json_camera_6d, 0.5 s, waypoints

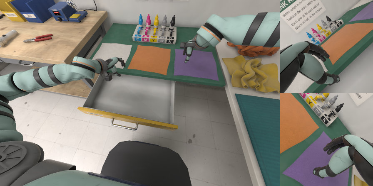R 244 -192 495, 5 50 86, 17 -86 49, 48, tips 13 9 105, 18 70 105, 3 70 106. L -102 -127 512, 33 28 90, -33 93 -17, 48, tips 12 -9 105, 18 -69 105, 4 -70 105. Base. Head 10 46. Camera 1244, -4 -49 -87
{"right": {"position": [0.244, -0.192, 0.495], "rotation": [-0.984, -0.122, 0.126, 0.169, -0.857, 0.487], "gripper": 0.048, "thumb": [0.013, 0.009, 0.105], "index": [0.018, 0.070, 0.105], "middle": [0.003, 0.070, 0.106]}, "left": {"position": [-0.102, -0.127, 0.512], "rotation": [0.883, 0.241, -0.404, -0.331, 0.928, -0.170], "gripper": 0.048, "thumb": [0.012, -0.009, 0.105], "index": [0.018, -0.069, 0.105], "middle": [0.004, -0.070, 0.105]}, "base": [0.000, 0.000, 0.000], "head": [0.175, 0.802]}

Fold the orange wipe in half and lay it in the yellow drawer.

{"right": {"position": [0.178, -0.234, 0.571], "rotation": [-0.985, -0.123, 0.123, 0.168, -0.860, 0.482], "gripper": 0.048, "thumb": [0.013, 0.009, 0.105], "index": [0.018, 0.069, 0.105], "middle": [0.003, 0.070, 0.106]}, "left": {"position": [-0.037, -0.250, 0.591], "rotation": [0.937, 0.271, -0.219, -0.342, 0.832, -0.437], "gripper": 0.048, "thumb": [0.013, -0.009, 0.105], "index": [0.018, -0.069, 0.105], "middle": [0.004, -0.069, 0.105]}, "base": [0.000, 0.000, 0.000], "head": [0.175, 0.802]}
